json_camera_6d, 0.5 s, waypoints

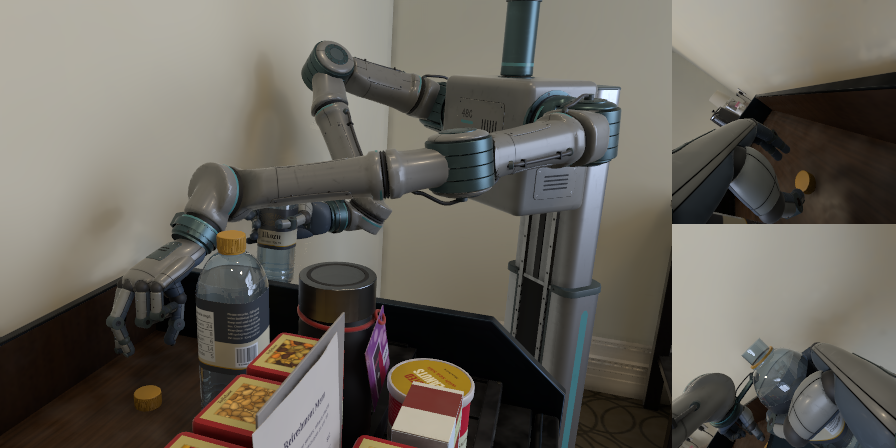R -115 -4 978, -40 25 -88, -92 -13 38, 34, tips 15 21 120, 22 78 123, 10 61 124, -13 70 119, -28 89 104. L -245 151 773, -2 100 6, 65 -3 76, 50, tips 15 -15 122, 24 -81 123, 6 -80 123, -9 -32 78, -18 -32 70. Camera 447, 2 -96 -28
{"right": {"position": [-0.115, -0.004, 0.978], "rotation": [0.018, -0.958, -0.285, -0.915, -0.130, 0.381], "gripper": 0.034, "thumb": [0.015, 0.021, 0.120], "index": [0.022, 0.078, 0.123], "middle": [0.010, 0.061, 0.124], "ring": [-0.013, 0.070, 0.119], "little": [-0.028, 0.089, 0.104]}, "left": {"position": [-0.245, 0.151, 0.773], "rotation": [-0.756, -0.057, 0.652, 0.654, -0.029, 0.756], "gripper": 0.050, "thumb": [0.015, -0.015, 0.122], "index": [0.024, -0.081, 0.123], "middle": [0.006, -0.080, 0.123], "ring": [-0.009, -0.032, 0.078], "little": [-0.018, -0.032, 0.070]}}

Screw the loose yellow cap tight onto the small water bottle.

{"right": {"position": [-0.115, -0.005, 0.978], "rotation": [0.016, -0.957, -0.288, -0.915, -0.130, 0.381], "gripper": 0.019, "thumb": [0.017, 0.041, 0.116], "index": [0.021, 0.078, 0.123], "middle": [0.005, 0.040, 0.114], "ring": [-0.012, 0.069, 0.119], "little": [-0.028, 0.092, 0.103]}, "left": {"position": [-0.245, 0.159, 0.770], "rotation": [-0.756, -0.058, 0.651, 0.654, -0.028, 0.756], "gripper": 0.050, "thumb": [0.015, -0.015, 0.122], "index": [0.024, -0.081, 0.123], "middle": [0.006, -0.080, 0.123], "ring": [-0.009, -0.032, 0.078], "little": [-0.018, -0.032, 0.070]}}
